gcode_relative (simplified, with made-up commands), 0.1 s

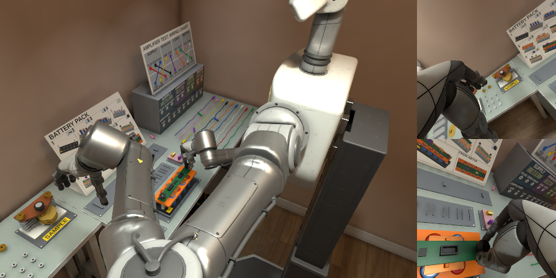R 463 -104 101, 0 0 -100, 85 -53 0, 11, tips 15 31 134, 16 68 135, 7 49 67, -11 47 60. L 464 402 424, 0 0 -100, -100 0 0, 104, tips 9 10 133, 25 -112 135, 7 -113 135, -11 -113 131. Base. Camera -19 739 1013, 33 -71 -62, -89 -46 5

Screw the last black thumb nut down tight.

T1 G91 G1 X0.0 Y0.0 Z0.0 A0.0 B0.0 C0.5 S0.0
T1 M100 (thumb) 0.0 -3.2 1.0
T1 M100 (index) -0.9 3.6 1.0
